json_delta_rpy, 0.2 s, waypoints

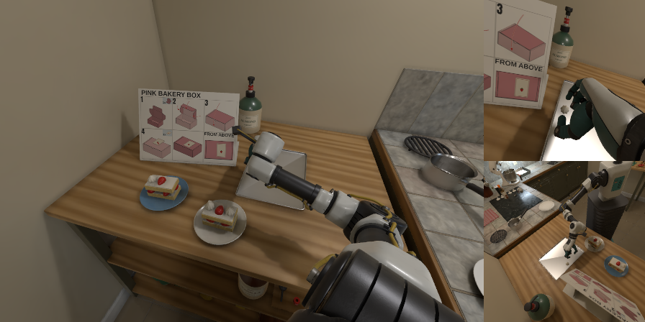R 491 -535 957, 43 6 -90, 42 -90 14, 23, tips 16 21 106, 16 73 108, 6 44 74, -10 40 66, -22 39 60. Base. Head -45 37. Camera 74 -67 1446, 54 -55 -64, -70 -71 3

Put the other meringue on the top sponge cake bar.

{"arm": {"position": {"x": -14.9, "y": -34.0, "z": -18.7}, "rotation": {"roll": 3.9, "pitch": 1.0, "yaw": -8.5}, "thumb": {"thumb_x": 0.0, "thumb_y": 0.0, "thumb_z": -0.3}, "index": {"index_x": -0.5, "index_y": -0.1, "index_z": 0.0}, "middle": {"middle_x": 0.0, "middle_y": 0.1, "middle_z": -0.7}, "ring": {"ring_x": 0.0, "ring_y": -0.1, "ring_z": -0.1}, "little": {"little_x": 0.3, "little_y": 0.0, "little_z": 0.1}}, "base": {"forward": -0.2, "left": 0.0, "turn_left": 0.0}, "head": {"pan": 0.1, "tilt": 0.0}}
